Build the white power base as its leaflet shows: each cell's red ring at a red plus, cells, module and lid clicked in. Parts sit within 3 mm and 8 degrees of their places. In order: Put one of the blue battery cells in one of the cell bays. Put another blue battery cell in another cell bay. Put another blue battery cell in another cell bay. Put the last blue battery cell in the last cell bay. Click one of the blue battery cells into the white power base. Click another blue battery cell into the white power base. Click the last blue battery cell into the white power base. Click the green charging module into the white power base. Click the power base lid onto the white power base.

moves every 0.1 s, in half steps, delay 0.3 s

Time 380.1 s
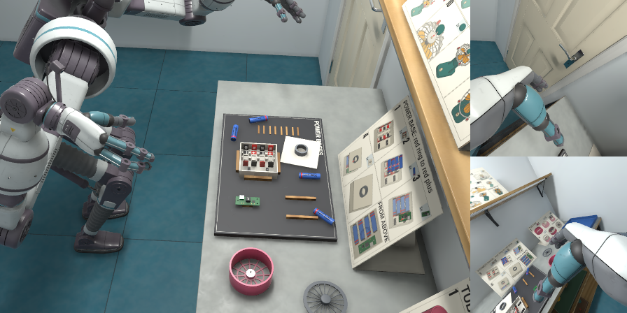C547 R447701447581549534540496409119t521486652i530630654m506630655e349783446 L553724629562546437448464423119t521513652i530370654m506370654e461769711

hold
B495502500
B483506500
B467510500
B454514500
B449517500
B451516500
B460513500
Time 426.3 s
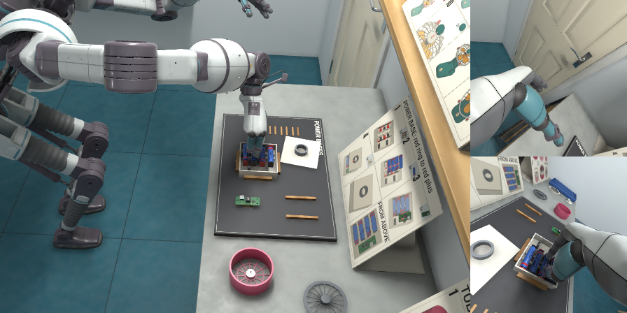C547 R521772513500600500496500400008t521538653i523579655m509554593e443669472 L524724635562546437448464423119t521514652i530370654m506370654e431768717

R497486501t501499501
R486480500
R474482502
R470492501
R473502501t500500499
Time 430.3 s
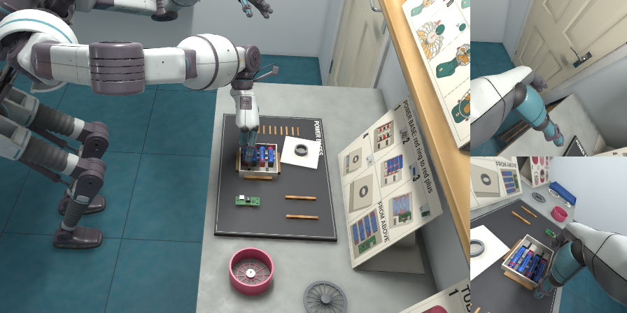C547 R514764511500600500504500400071t522495654i521619655m509554593e437666467 L524724635562546437448464423119t521514652i530370654m506370654e431768717

R500500440501436498500t500509499i500489495
R500502440501436498500t500509494i501489489
R499502438501434498500t501510487i502491485
R500502440501434498500t502510484i503492486
R500502440501434498500t502506487i502492491e405602430
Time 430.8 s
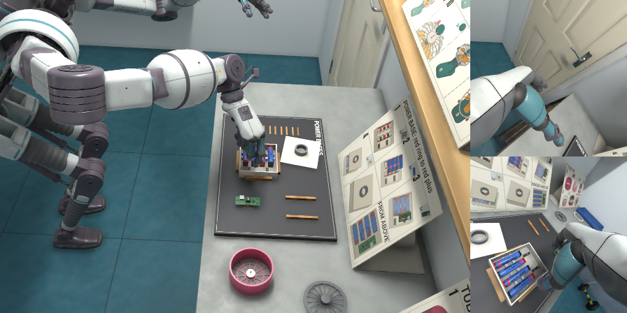C547 R514761497499600500552501415047t522511653i522602652m509554593e418671450 L524724635562546437448464423119t521514652i530370654m506370654e431768717

R500504440501434498500t501506492i502491497
R500504437501434498500t500508496i501490499
R500508440503438499500t500510498i501490500
R501526445503450499500t500508499i500495500
R501548452500466500500t500506500i500496500
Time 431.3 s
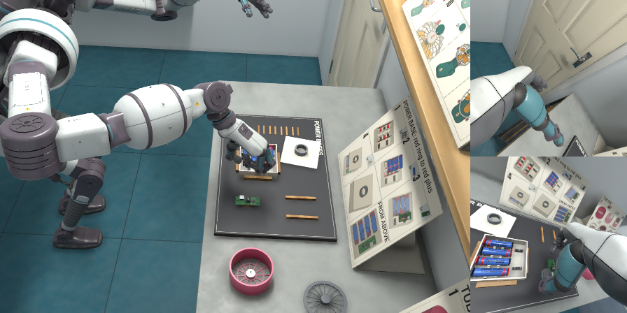C547 R515762481499600500591501459026t524524634i525587635m509554593e394692431 L524724635562546437448464423119t521514652i530370654m506370654e430768717

R502554465500484500500t500506500i500498500
R502544479t500497499i500498499m500500499
R501524491t501499499i501495499m500500497
Rt500499500i500499500m500501500
R500500500t500503501i500501501m500500501
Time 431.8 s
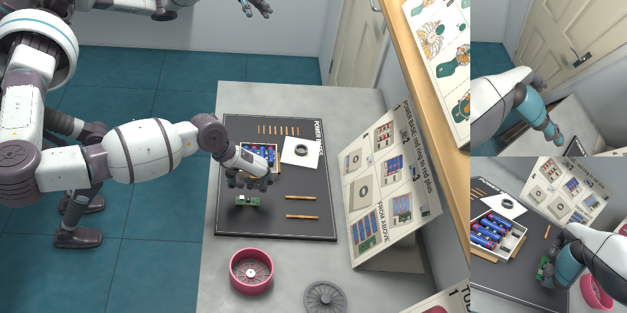C547 R515770469499600500600501490010t524536633i526578635m509554593e383709426 L524724635562546437448464423119t521514652i530370654m506370654e430768717

Rt500504501
R500504500t500501499i500499499
R500516500t500501500i500501500
R499530497499500497500i500499500
R499534497t500504499i500497499m500500498
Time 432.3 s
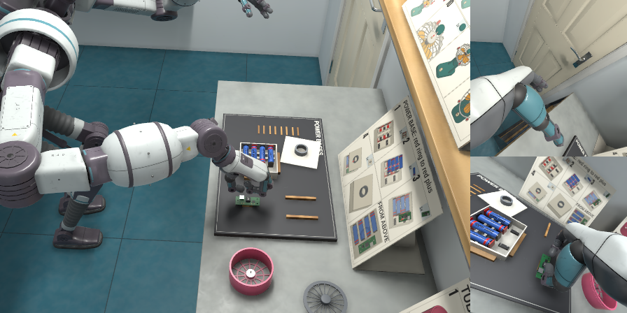C547 R515772468499600501599501490009t524537634i526578636m509554593e382710426 L524724635562546437448464423119t521514652i530370654m506370654e430768717

R500528500t501507497i501494497m500499496
R502514501t500501500i500501500m500500501
hold
Ri499504502m500501502
hold
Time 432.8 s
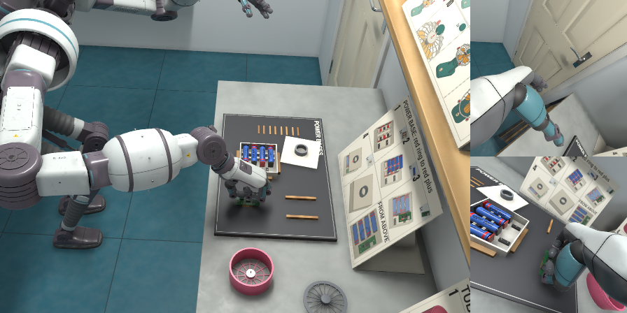C547 R515779468500600500600500490002t525541632i527573633m509554590e382711426 L524724635562546437448464423119t521514652i530370654m506370654e430768717

Rt500501500i500499500
Rt500505500i501495500
Rt500506500
Ri501495500
Rt499503500i500495500
Rt500499499i500499499
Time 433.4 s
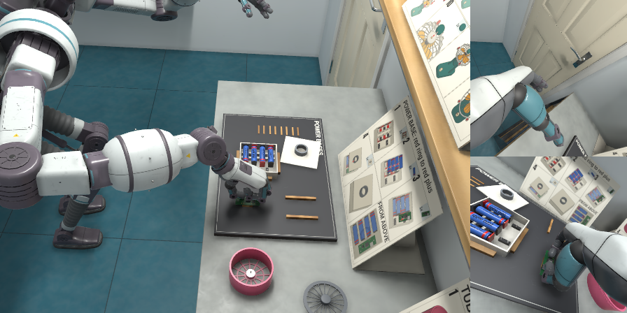C547 R515779468500600500599500490003t524542633i527574635m509554593e382711426 L524724635562546437448464423119t521514652i530370654m506370654e430768717

Rt500502498i500497498m500500498
Rt501505497i501495497m500499496
Rt501506497i501495497
Rt501507497i501493497m500500496
R500498500500498500500m500500496
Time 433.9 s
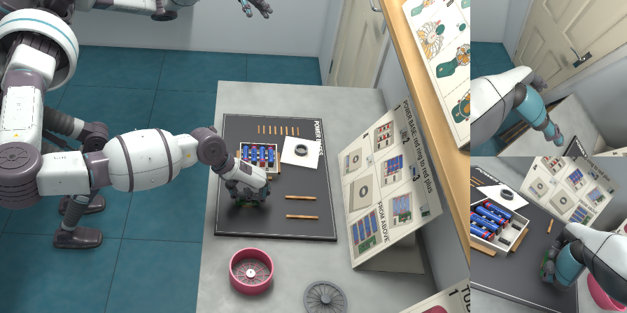C547 R515779468500600500599500490000t524543633i527572635m509554591e382711426 L524724635562546437448464423119t521514652i530370654m506370654e430768717

R501482503500494500500m500500496
R502460508500488500500m500500496
R503432514500478500500
R504418519500466500500m500500496
R505432521500450500500
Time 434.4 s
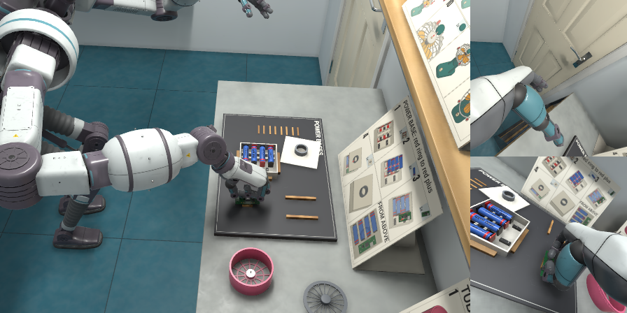C547 R515777469500600500600500493000t524543633i527571635m509554585e382711426 L524724635562546437448464423119t521514652i530370654m506370654e430768717

R507458522499436502500
R506484519501428503500m500501498
R506496519502428501500e534468511
R505500518503428499500e543468515
R505502518502428501500
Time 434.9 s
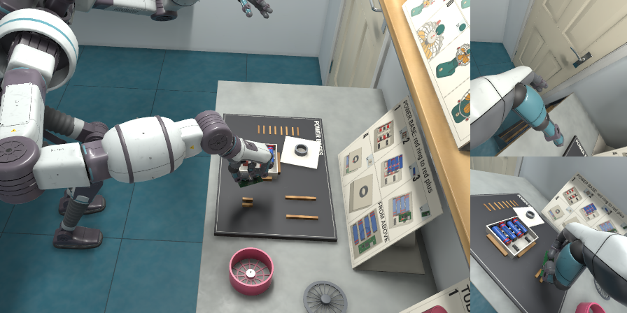C547 R516762474500600499594500534000t524543633i527571635m509554580e384707427 L524724635562546437448464423119t521514652i530370654m506370654e430768717

R506498519502428501500
R505502521502428501500
R506502519502428501500
R505502518500428500500
R505500518499428502500
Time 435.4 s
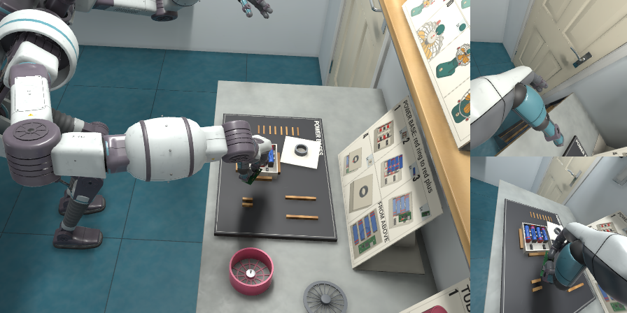C547 R517761479501600500555499583000t524543633i527571635m509555579e395697431 L524724635563546437448464422119t521514652i530370654m506370654e431768717

R505500518499428502500
R506502519501428503500
R506504519499428502500
R506502519498428503500
R505500521498428503500
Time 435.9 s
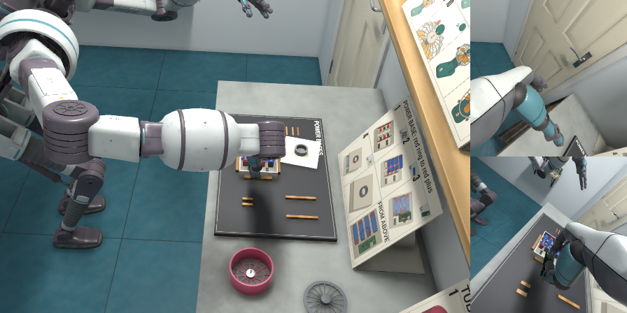C547 R519761483502600501494499600000t524543633i527571635m509555579e413690440 L524724635563546437448464422119t521514652i530370654m506370654e431768717

R505500521498430503500
R506502519498430503500
R506502519497428501500
R506502519497428501500
R504502519496428502500
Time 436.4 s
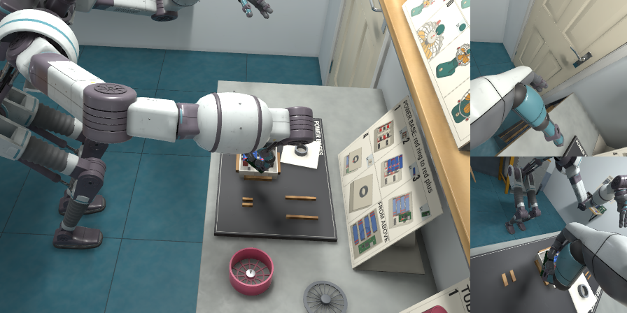C547 R520761488501600502436499577000t524543633i527571635m509555579e432687453 L524724635563546437448464422119t521514652i530370654m506370654e431768717

R505504521496430502500
R507524525497440501500
R506546526499456502500
R506556523499476502500
R506548516497490501500
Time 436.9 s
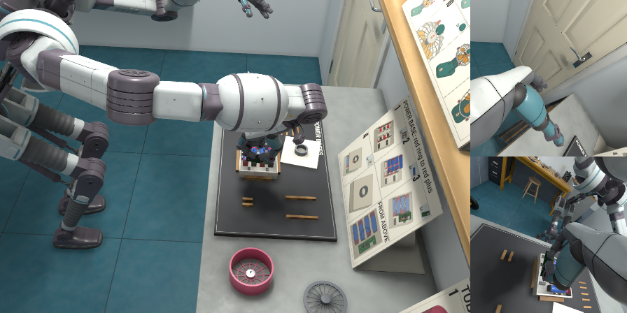C547 R521762493500600502405499530000t524543633i527571636m509555579e444685465 L524724635563546437448464422119t521514652i530370654m506370654e431768717

R503528509
R501508503
hold
R498500499
R500502500500502500500
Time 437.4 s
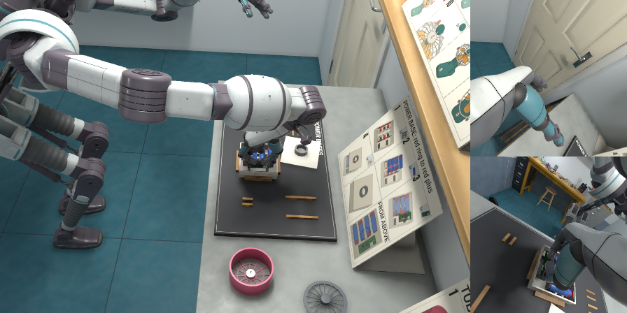C547 R523773498499600501400499509000t524543633i527571636m509555579e449688470 L524724635562546437448464423119t521514652i530370654m506370654e431768717

R500506500498504499500
R499508502498508499500
R497510501
R498512499498504499500
R500512500
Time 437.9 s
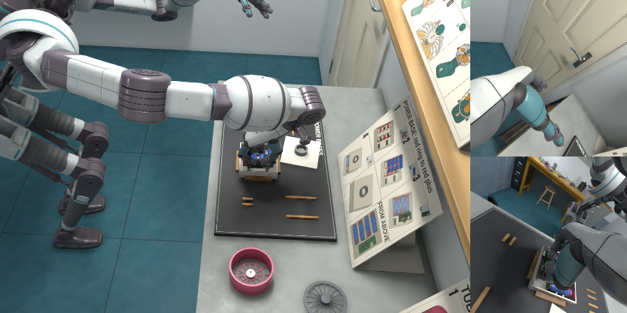C547 R523773498499600500401499511000t524543633i527571636m509555579e449688470 L524724635562546437448464423119t521514652i530370654m506370654e431768717

R500512500
R500512500
R500512500
R500510500
R500510500
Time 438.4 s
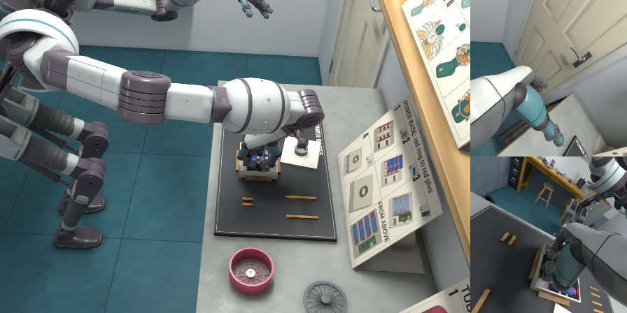C547 R522776498500600499401500514000t524543633i527571636m509555579e449689470 L524724635562546437448464423119t521514652i530370654m506370654e431768717

R500510500
R500512500
R500508500
R500500500
hold
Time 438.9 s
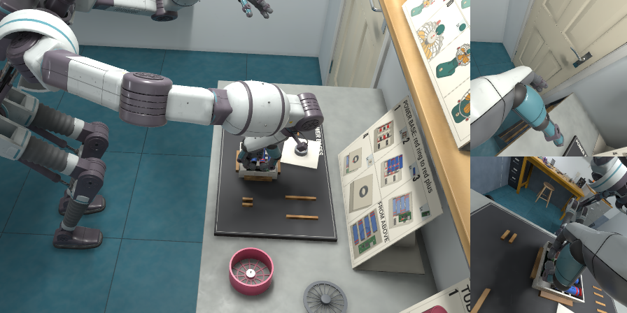C547 R522779498500600499401500514000t524543633i527571635m509555579e450690470 L524724635562546437448464423119t521514652i530370654m506370654e431768717

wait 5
R500506500
R500510500
R500514500
R500518500
R501520498
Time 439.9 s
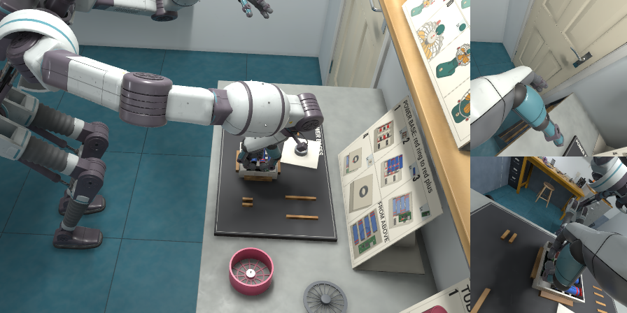C547 R522779498500600499401500514000t524543633i527571635m509555579e450690470 L524724635562546437448464423119t521514652i530370654m506370654e431768717

R501522498
R501524498
R500526500502500501500
R500530500
R503502499500500500500
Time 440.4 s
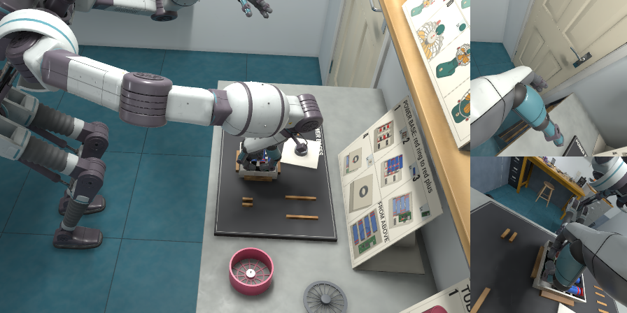C547 R522780498500600499401500514000t524542632i527572635m509555579e450691470 L524723635563546437448464423119t521514652i530370654m506370654e431768717

R501500498
hold
hold
hold
hold
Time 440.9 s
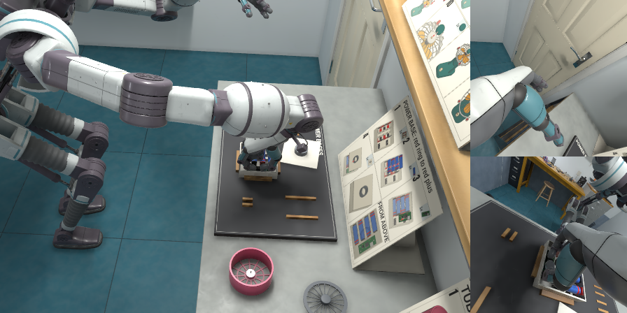C547 R523780498501600500401501514000t524543632i527572636m509555579e450691470 L524724635562546437448464423119t521514652i530370654m506370654e431768717

R500500500
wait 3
R498504499t501506498i501493496m500501500
R498504499499500502500t500502499i500497498
R497506501496500502500t500499500i500501500m500499500
Rm500499500
R500504500497500501500t500499500i500502500
R500502500497500501500
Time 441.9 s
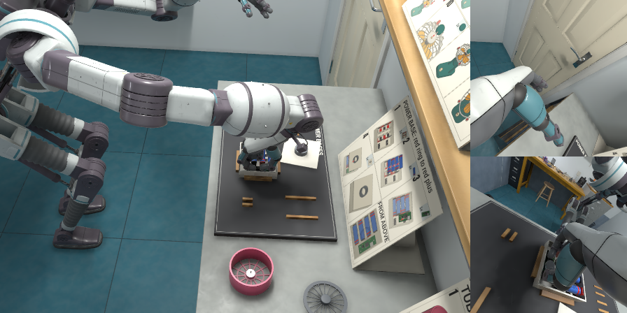C547 R523780498500600499401500514001t524543632i527572636m509556579e450691470 L524724635562546437448464423119t521514652i530370654m506370654e431768717

R500498500497500501500t500497501i500503500
R500492500497500501500t500497501
R500482500m500500501
R500472500503500499500t500500501i499501500m500499507
R500462500m500498509
